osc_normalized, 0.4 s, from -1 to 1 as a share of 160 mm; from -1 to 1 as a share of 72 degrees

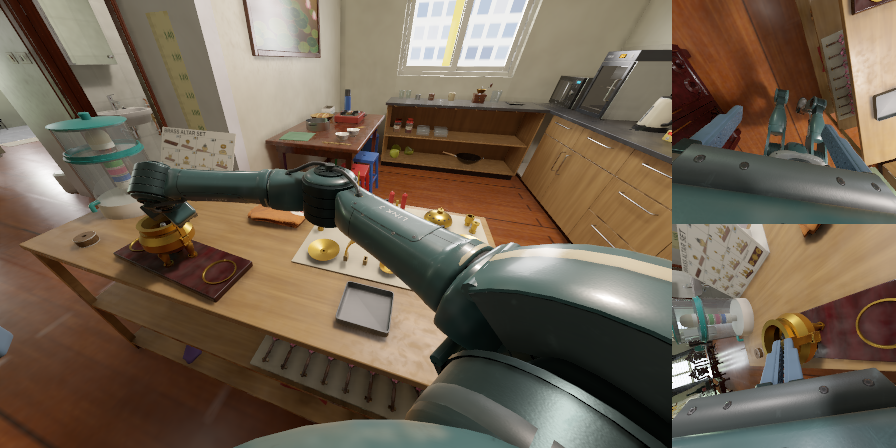R 722 -16 216, 76 0 -66, -61 -37 -70, 4. L 314 160 360, 0 0 -100, 0 -100 0, 110. Base. Head -37 36. Camera 99 -53 522, 65 -49 -59, -60 -80 0

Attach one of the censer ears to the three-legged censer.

[-0.006, -0.002, -0.042, 0.006, -0.004, 0.000, 1.00, 0.000, 0.000, 0.000, 0.000, 0.000, 0.000, -1.00, 0.000, 0.000, 0.000, 0.000, 0.000]
